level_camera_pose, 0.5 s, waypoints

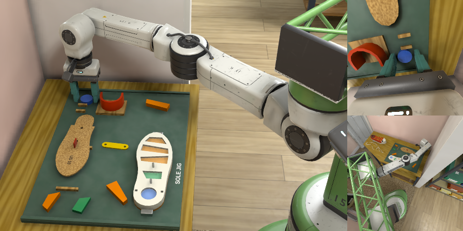R -270 909 1177, 0 100 -1, -100 0 7, 49. Base. Camera 939, 0 64 77, 100 1 0
R432727544500600499400500507049 B500500500

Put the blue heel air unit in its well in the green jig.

R432727544500600499400500507033
